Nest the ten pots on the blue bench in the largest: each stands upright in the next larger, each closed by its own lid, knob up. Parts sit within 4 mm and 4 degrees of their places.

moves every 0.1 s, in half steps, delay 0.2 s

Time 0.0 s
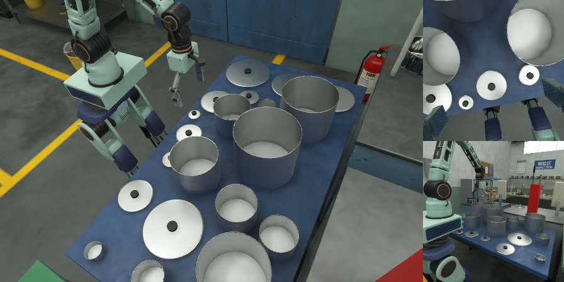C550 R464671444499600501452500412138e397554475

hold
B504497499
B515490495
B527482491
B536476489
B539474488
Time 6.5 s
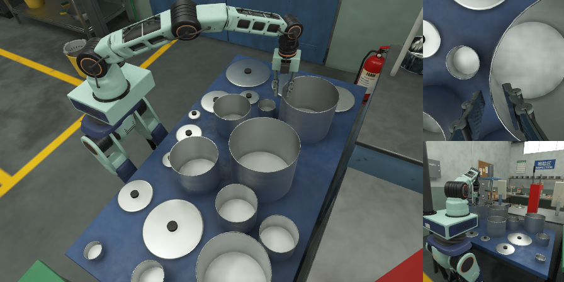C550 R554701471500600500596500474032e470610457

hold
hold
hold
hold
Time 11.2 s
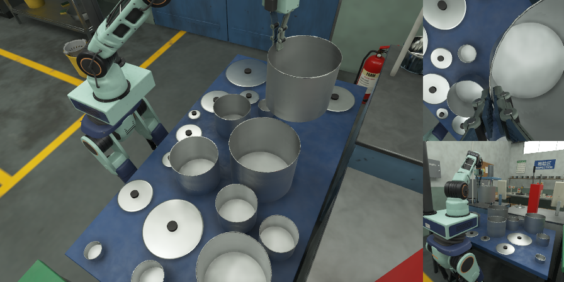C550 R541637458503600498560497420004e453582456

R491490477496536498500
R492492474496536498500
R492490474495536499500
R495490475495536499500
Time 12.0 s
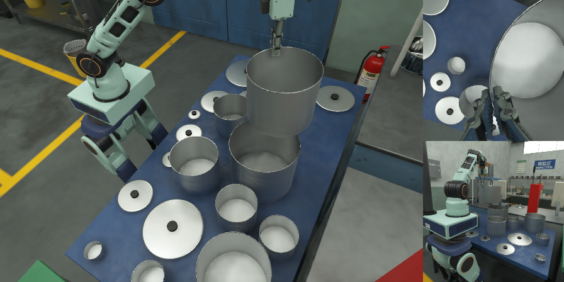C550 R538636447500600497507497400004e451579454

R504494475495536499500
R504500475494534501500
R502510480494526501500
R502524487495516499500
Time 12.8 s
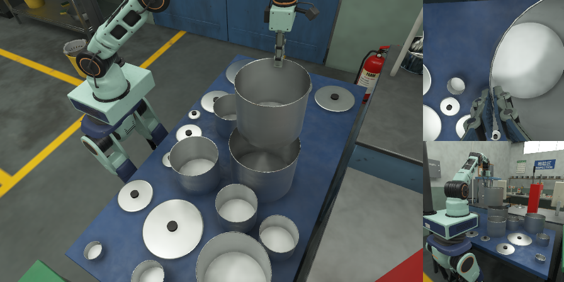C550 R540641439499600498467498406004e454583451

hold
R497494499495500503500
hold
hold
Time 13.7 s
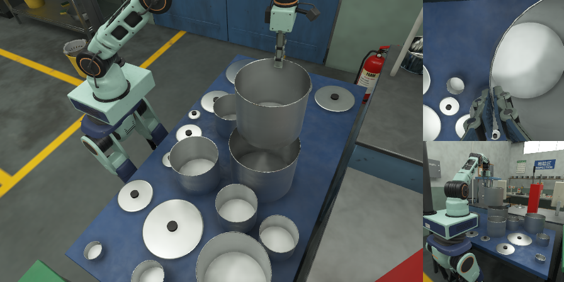C550 R540641439499600498468497405004e455584451

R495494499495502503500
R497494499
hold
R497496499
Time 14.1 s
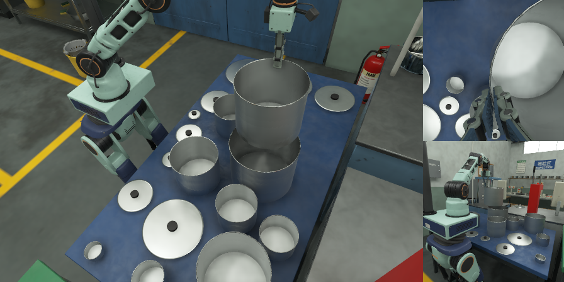C550 R540641439498600498467497406004e454584451

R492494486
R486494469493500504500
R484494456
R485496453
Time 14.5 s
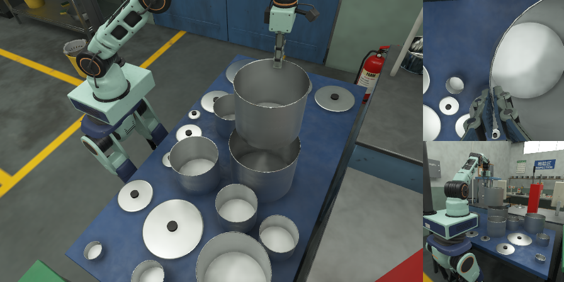C550 R539641437498600498467497406004e454583450

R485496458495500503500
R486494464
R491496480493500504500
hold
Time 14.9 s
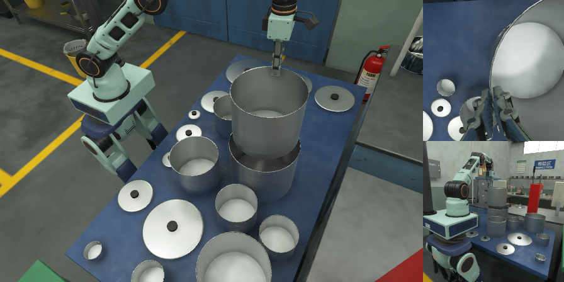C550 R536641427497600498467497406004e452583446

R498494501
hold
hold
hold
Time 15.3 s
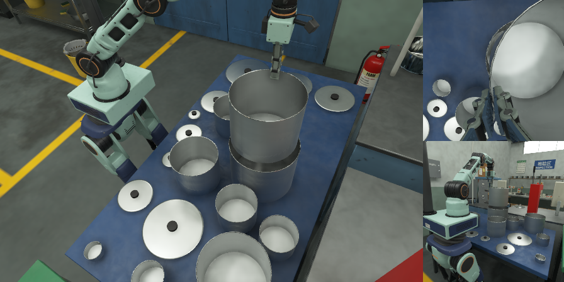C550 R535641426496600497467496406004e453583446

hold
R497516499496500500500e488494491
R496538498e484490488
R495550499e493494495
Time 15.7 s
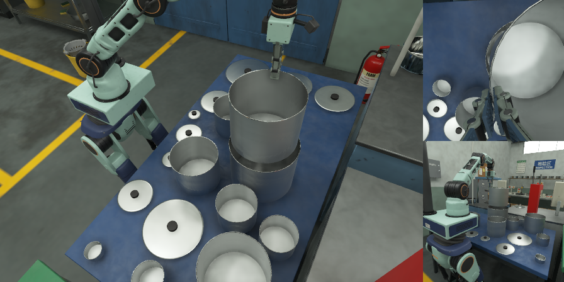C550 R535643426497600497467496406004e452582444

R497554499e500502500
R498560501e504506502
R498560501e505508504
R498558501e507510505
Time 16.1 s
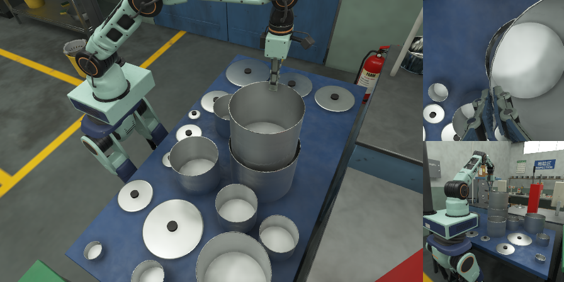C550 R535654425498600497467497406004e450581442

R498556501e509510504
R498558501e512512505
R497558499e512514505
R498558501e514516504
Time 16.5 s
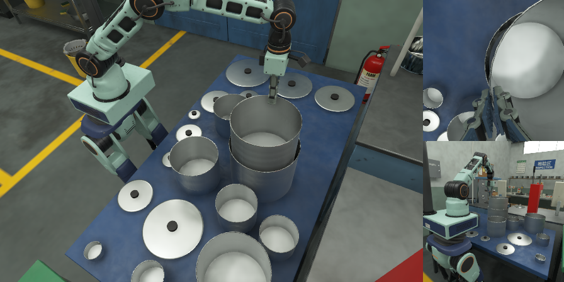C550 R535670426498600497467497406004e452584441

R500554500e514518504
R497546499e512514505
R497532499e510512506
R497512499e507506508
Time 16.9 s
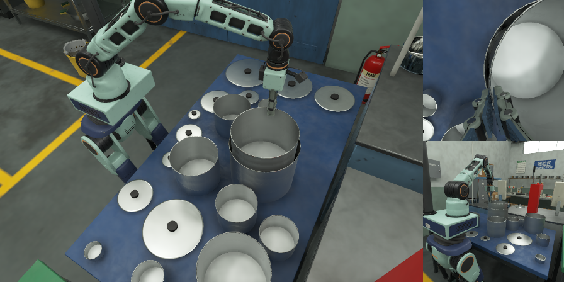C550 R535684426497600498467497406004e454587440

Re503500510
Re502498511
Re502500511
Re503500510
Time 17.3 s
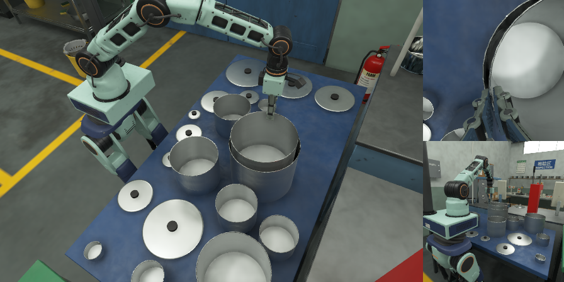C550 R535686426497600498467497406004e455588440

Re503500510
Re502500508
Re502500508
Re503498510
Re502498511
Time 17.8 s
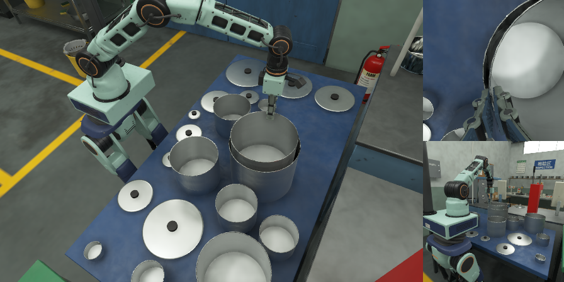C550 R535686426497600497467497406004e455588440

R499496498497500502500e502500508
R500498496498500501500e499502503
R498500492500500500500e498502497
R498502492502500499500e498502492
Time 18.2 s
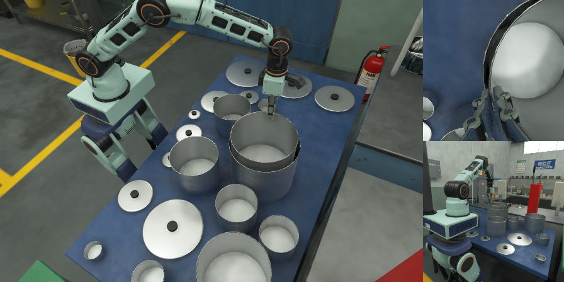C550 R535686425498600499467498406004e455588439

R498502492502500499500e500502493
R497504495e502502499
R497504499495500503508e506504506
R499500498495500503500e505502509
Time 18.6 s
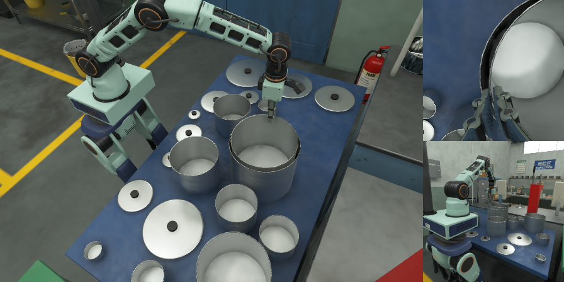C550 R535688424499600503467503406004e454589436

Re502500508
R499494498502500499500e497498499
R499494498503500498500e494498494
R499494498503500498500e495498491
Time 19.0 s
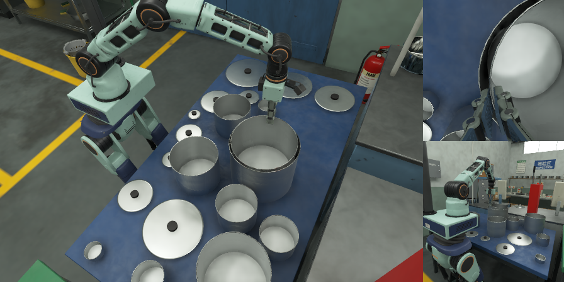C550 R535689424498600502467501406005e455589437

R499494498503500498500e496498493
R497494499503500498500e495496496
R497496499502500499500e495498496
R499496498502500499500e497498495
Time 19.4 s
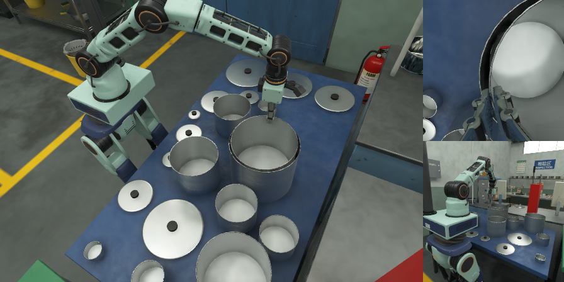C550 R535689424500600506467506406004e454589435

Re497498495
R499496498502500499500e499498498
Re498498501
Re498498501
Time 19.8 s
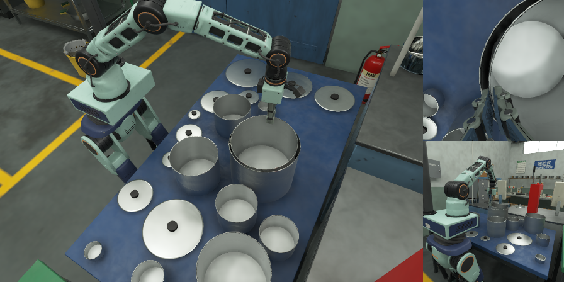C550 R535689424500600508467507406004e453589434

R499500498505500497510e498498501
R499500498505500497506e498498501
hold
hold
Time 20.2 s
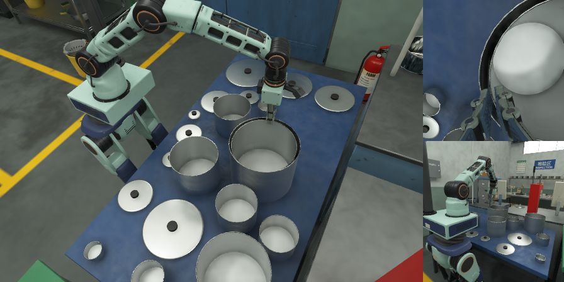C550 R535688423502599510467510406016e453589434

hold
hold
hold
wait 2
R503502501
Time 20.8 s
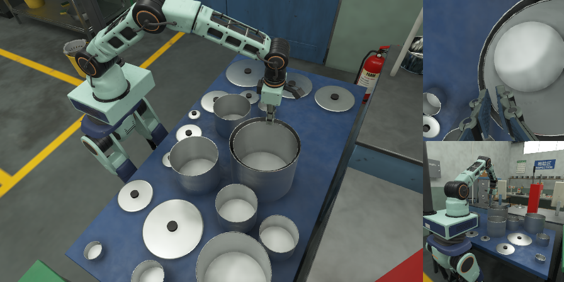C550 R535689423502599510467510406012e453589434

hold
hold
hold
R490498478498502501488
R479500452498506501500
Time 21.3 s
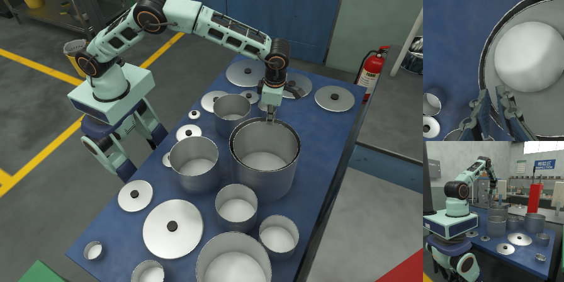C550 R535689423502599510467510406012e453590434

R468506428497512502500
R460514415494516501500
R454520409494518501500
R453520407494518501500
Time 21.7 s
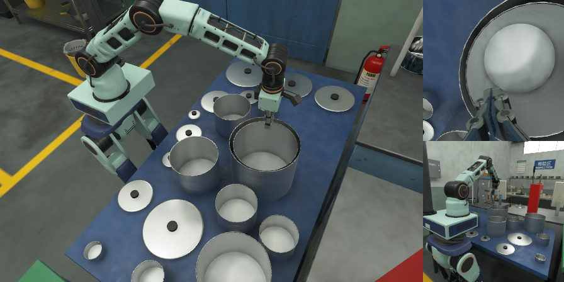C550 R530690412501600508461508408000e450588430

R454520409495518503500
R457516414493518504500
R463512431492516502500
R468508449494512501500
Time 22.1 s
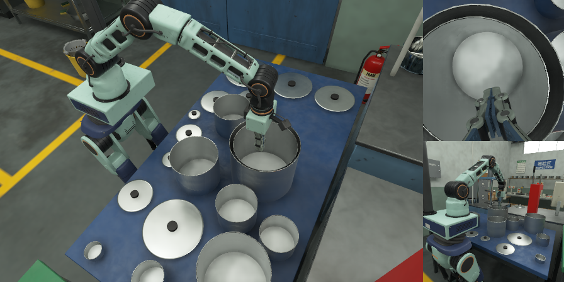C550 R521694394501600504450504413000e447588425

R479502471496508500500
R488500484
R492500491500500500500
R492500491
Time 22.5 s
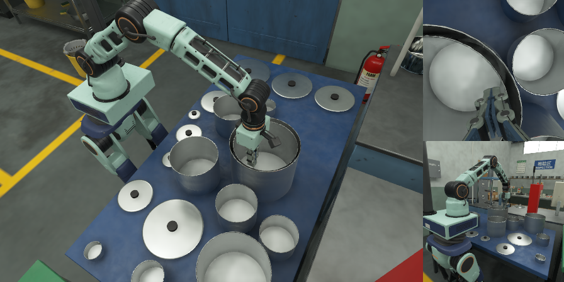C550 R514695382500600500442500418000e445588422

R494500490
R498500497
R502502503
R505502509
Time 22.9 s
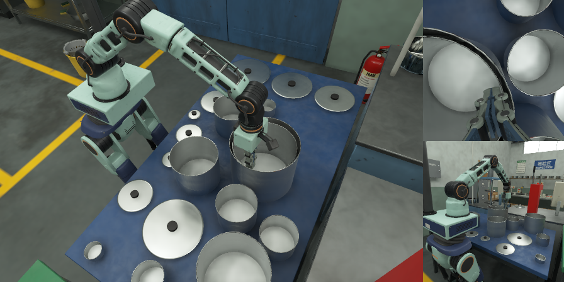C550 R513695381500600500442500418000e445588421

R507500508
hold
hold
hold
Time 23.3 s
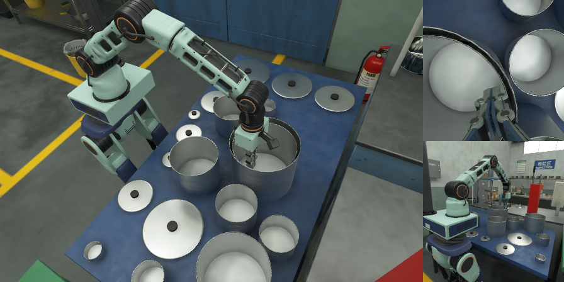C550 R514696382500600500442500418000e445588421

R500474500
R499448498500498500532
R492432486500494500500
R485436470500486500500
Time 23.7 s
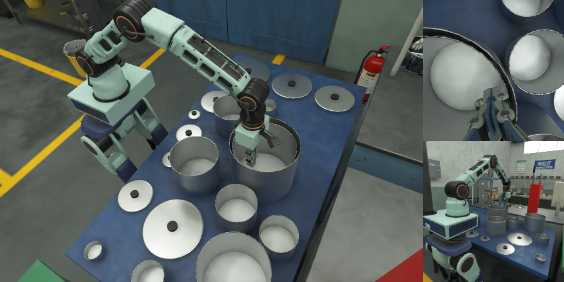C550 R514690382500600500443500418000e444586422

R475464448500476500500
R467494431501468502500
R465514423501464502500
R464516421500462500500
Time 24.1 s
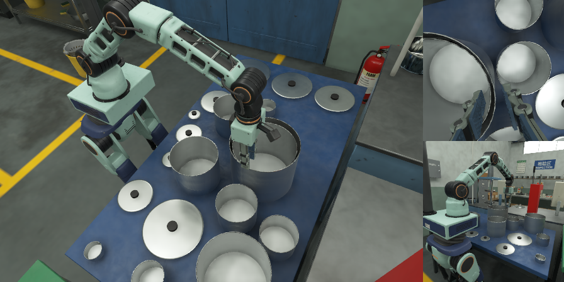C550 R509682371500600500457500410032e439585418

R462516422500462500500
R464516421498464501500
R464518421498464501500
R462518422499462498500
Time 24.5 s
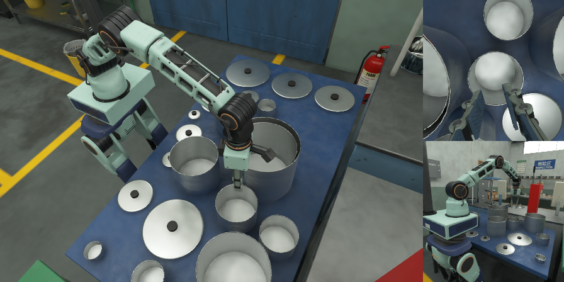C550 R502685356500600501481500402032e437590410

R462518422499462498500
R463516424498464501500
R467516427498466501500
R468516433500468500500
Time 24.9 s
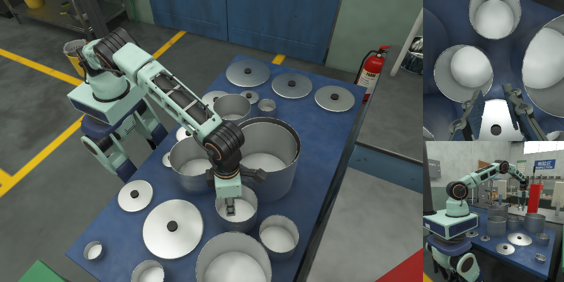C550 R493689337500600500513500401032e433601399

R475512448500476500500
R484508465498484501500
R493504483498492501500
hold
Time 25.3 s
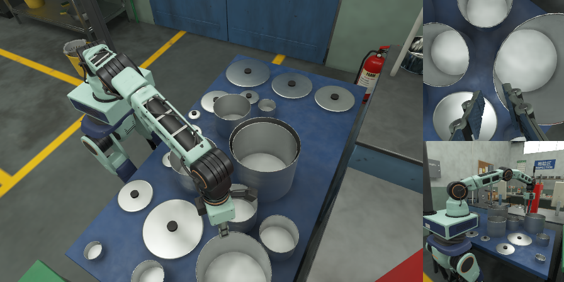C550 R488691326500600501530501405032e432610393

hold
hold
hold
hold
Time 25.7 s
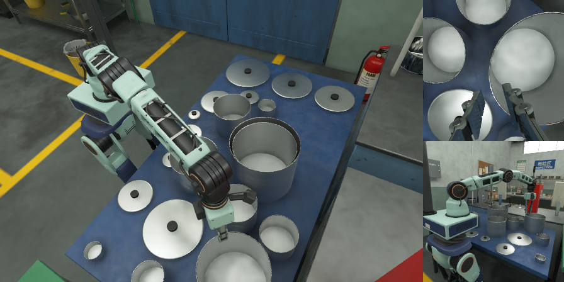C550 R487692325500600500532500405032e432612393

R502498499
hold
hold
hold
R499520503
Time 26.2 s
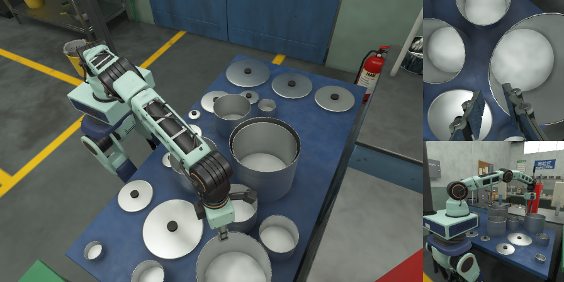C550 R487691325500600500532500405032e432612393

R498542504
R497550502
R500546500499498498500
R500536500
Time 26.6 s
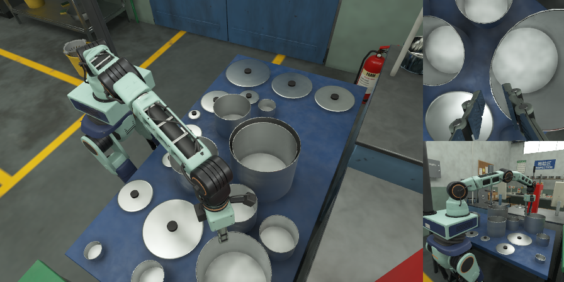C550 R487698325500600500532500405032e432613392

R500524500500500500500
R500510500
hold
hold
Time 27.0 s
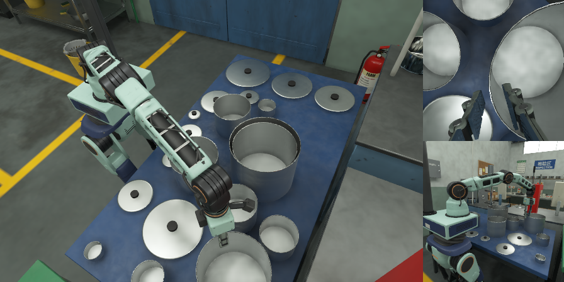C550 R487704325500600500533500406032e432615391

R500500500500500500468
hold
hold
hold
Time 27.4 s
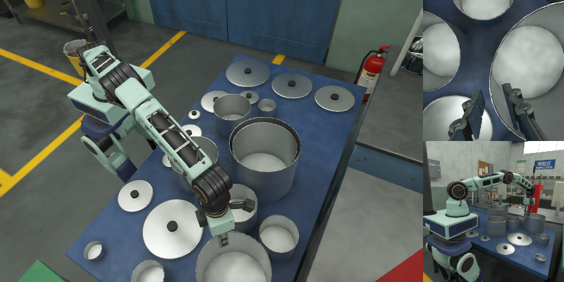C550 R487704326500600500533500406024e432615391

hold
hold
hold
hold
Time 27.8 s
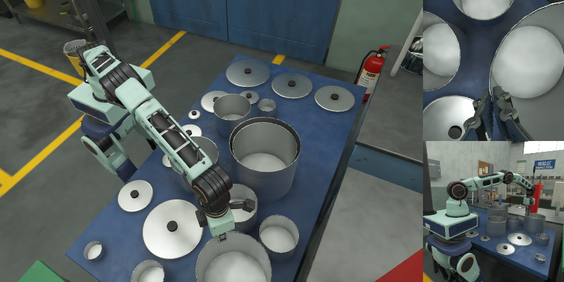C550 R487704326500600500533500406003e432615391

hold
hold
R500482500497502499500
R500466500494502497500
R501456497491500496500
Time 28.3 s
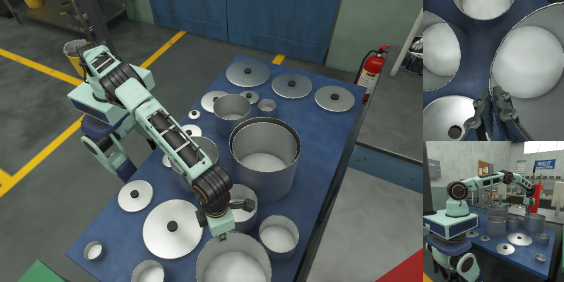C550 R487704326500600500533500406003e432614392

R502462496
R501472497492500498500
R501486497
hold
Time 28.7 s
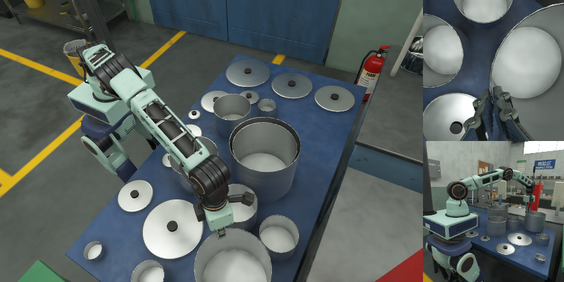C550 R487697326501600497533497406003e431608393

R502496499495500499500
hold
hold
hold
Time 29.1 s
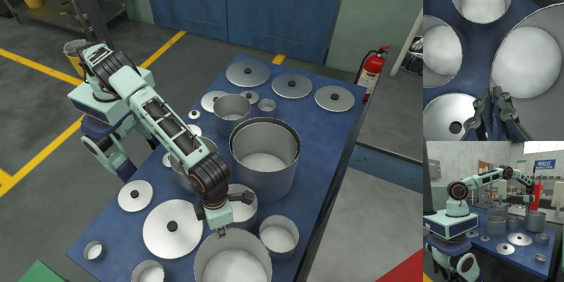C550 R487697326501600496533496406003e430607394

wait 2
R501494497495500499500
hold
R501492497
hold
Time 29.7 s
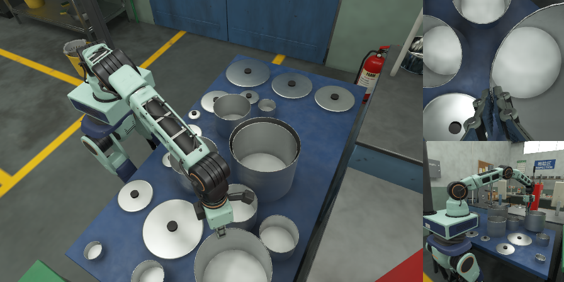C550 R487697325501600496533495406003e430607394

hold
hold
R502470503
R506442510496502498500
R511412515494504497500
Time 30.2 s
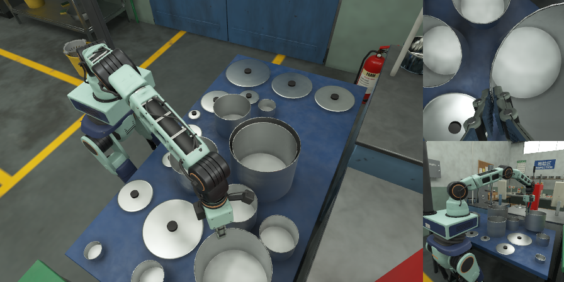C550 R487696326501600496533496406003e430606394

R513400523495506499500
R518396536497508499500
R525406548497510499500
R532416560496512498500
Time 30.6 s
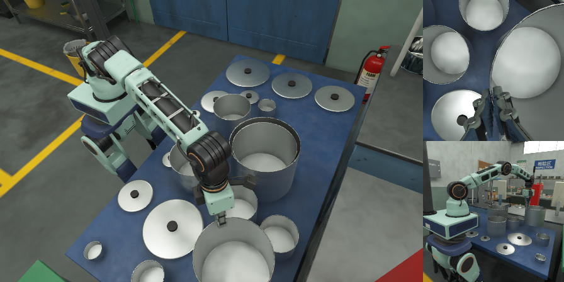C550 R489678330501600495529495404003e430597399

R539426572496516498500e505454536
R540432578496516498500e509462536
R540436578498516497500e513462539
R540434578498516497500e515460542
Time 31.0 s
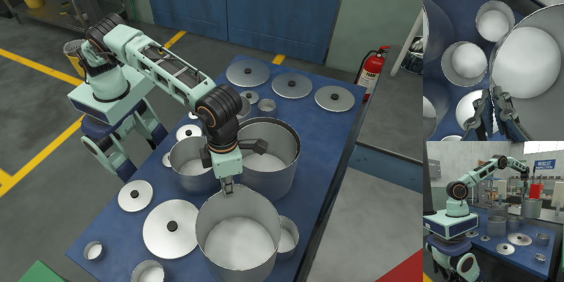C550 R496661344500600495518495402003e432588408

R539434579496516498500e519464540
R542438582496518498500e520470542
R543446583496518498500e521476541
R544460588496518498500e521478541
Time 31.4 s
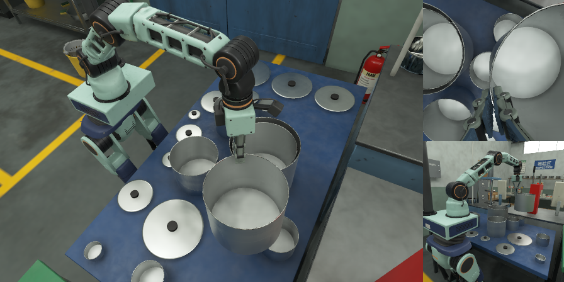C550 R505648361500600496505496400003e435582417

R547474593496520498500e524482542
R549484597496520498500e527486542
R548488595497518499500e528490541
R549490597499520498500e533496541
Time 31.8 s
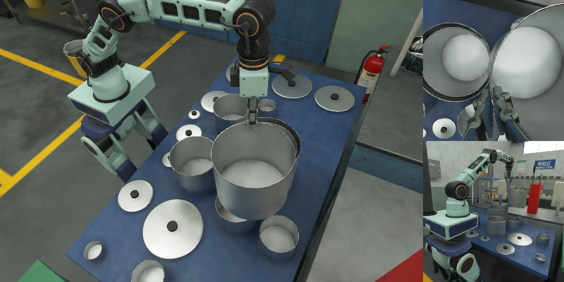C550 R516641381499600496490496401003e439580426

R549490597499520498500e533500541
R548492595496520498500e536506542
R548492595496520498500e538512543
R546498591497518499500e539516540
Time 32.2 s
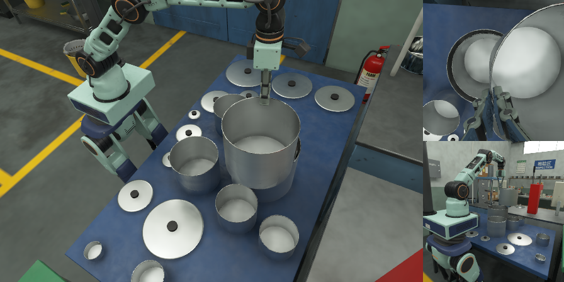C550 R526640402499600497474497404003e446581435

R540506581497516499500e537516536
R526520554497512499500e524510525
R512526528497506499500e512504514
R502516508e507500505
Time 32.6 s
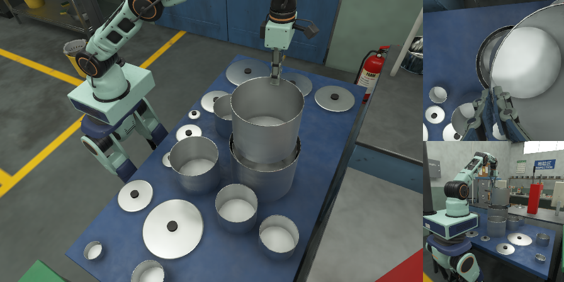C550 R536641421499600497461497408003e452584442

Re506500506
hold
hold
R498496501497500502500
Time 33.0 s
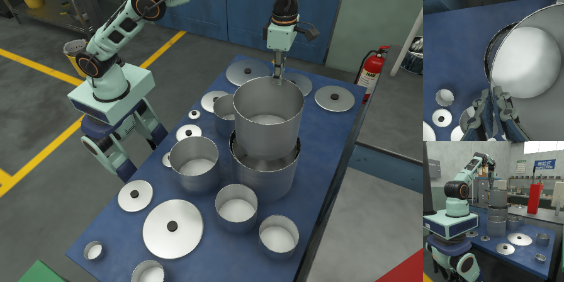C550 R537644423500600497459497409003e452584442

hold
hold
R497496499495500503500
R497498499
